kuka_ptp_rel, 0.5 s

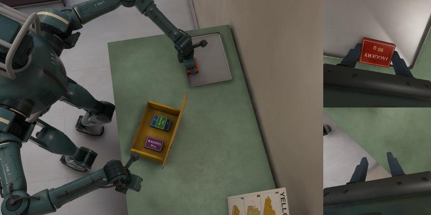R joints 111 48 -107 94 97 -81 -47, 527 -259 965, 17 0 -99, 99 1 17, 45. L joints 95 48 -114 75 87 -63 57, 583 370 824, 21 11 -97, 47 -89 1, 70. Torso joints 329. Base. Camera 710 -394 2215, -13 35 -93, 95 31 -2

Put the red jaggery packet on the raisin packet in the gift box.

R: PTP_REL {A1 0.01, A2 0.06, A3 0.00, A4 0.07, A5 -0.01, A6 0.01, A7 0.01}
L: PTP_REL {A1 3.22, A2 1.05, A3 1.49, A4 1.61, A5 0.69, A6 -4.16, A7 -0.41}
L: GRIP(64.3)
